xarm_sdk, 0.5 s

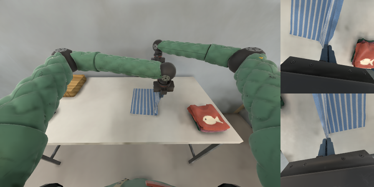R 891 -155 1008, -18 -7 -98, 4 100 -7, 3. L 592 -140 1007, 24 -7 -97, -4 -100 7, 2. Base. Head 0 42. Camera 149 -4 1432, 74 0 -68, 0 -100 0
right.set_servo_cartesian([890.9, -155.2, 1008.0, -175.7, -10.2, 177.2])
right.set_gripper_position(22)
left.set_servo_cartesian([591.5, -140.2, 1006.8, 176.1, -13.9, -1.1])
left.set_gripper_position(15)
base.move(0.0, 0.0, 0.0)
head.move(0.1, 42.1)

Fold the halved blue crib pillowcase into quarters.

right.set_servo_cartesian([893.5, -109.0, 968.4, -170.1, -9.6, 176.2])
right.set_gripper_position(41)
left.set_servo_cartesian([594.5, -93.8, 967.3, 170.4, -13.4, -0.2])
left.set_gripper_position(0)
base.move(0.1, -0.1, 0.0)
